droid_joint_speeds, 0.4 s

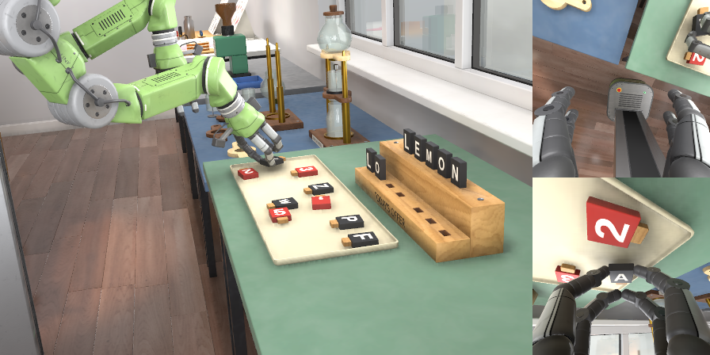R joints -27 -29 51 73 12 -72 -57, 507 -13 40, 55 15 -82, -27 96 0, 31, tips 18 -23 147, 18 24 146, -18 7 142, -18 -7 142. L joints -4 -56 78 92 127 143 -136, 346 169 147, 6 -5 -100, 10 -99 5, 126, tips 18 74 147, 18 -74 147, -18 -74 147, -18 74 147. Torso joints 758. Base. Camera -14 -1406 460, 33 89 -31, 93 -36 -8

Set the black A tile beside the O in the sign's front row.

[0.01, -0.05, 0.11, 0.07, 0.08, -0.16, 0.02, 0.87, 0.000, -0.011, 0.003, 0.000, 0.014, 0.006, 0.000, 0.014, 0.006, 0.000, -0.014, 0.006, 0.00, 0.00, 0.00, 0.00, 0.00, 0.00, 0.00, 0.00, 0.000, 0.000, 0.000, 0.000, 0.000, 0.000, 0.000, 0.000, 0.000, 0.000, 0.000, 0.000, 0.000, 0.000, 0.000, 0.000]
